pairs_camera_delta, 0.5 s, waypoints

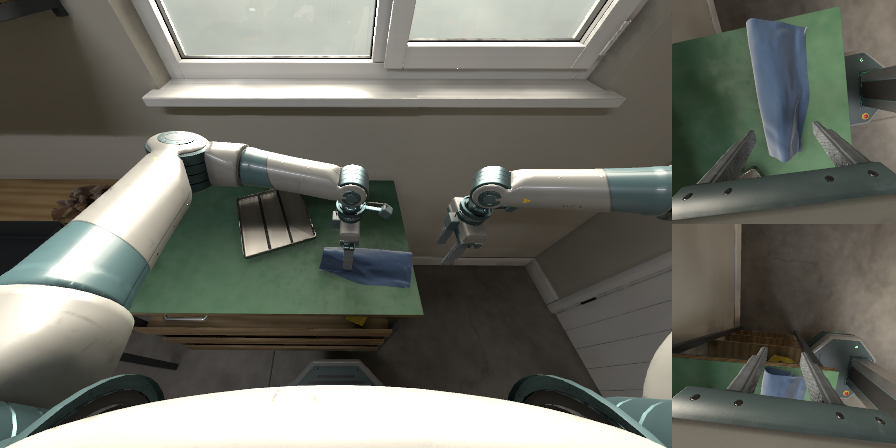R 328 81 679, 0 61 79, -6 79 -61, 60. L 37 77 689, 1 61 79, -6 79 -61, 105. Base. Head 0 52. Camera 688, 0 -61 -79

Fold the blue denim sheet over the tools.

R: position x=+0 y=+0 z=+0 | L: position x=+31 y=+4 z=+2 rotation rx=+0.4 ry=-0.3 rz=+0.5 | base forward=+0 left=+0 turn_left=+0.0 | head pan=+0.2 tilt=+0.0
